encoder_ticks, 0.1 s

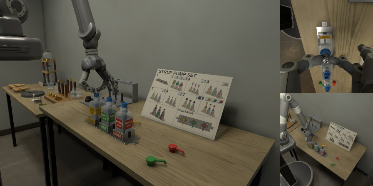R joints -37 35 -33 143 64 13 -69, 394 -7 167, 6 -12 -99, 99 14 4, 10, tips 0 -19 157, 30 94 176, 0 14 160, -30 95 176. Torso joints 924. Base. Camera 88 -882 381, 52 82 -23, 85 -53 3
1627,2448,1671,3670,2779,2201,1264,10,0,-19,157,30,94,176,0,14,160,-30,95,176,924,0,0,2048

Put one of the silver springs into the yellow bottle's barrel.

1736,2428,1741,3669,2812,2204,1180,0,0,-10,153,30,95,176,0,-2,150,-30,95,176,924,0,0,2048
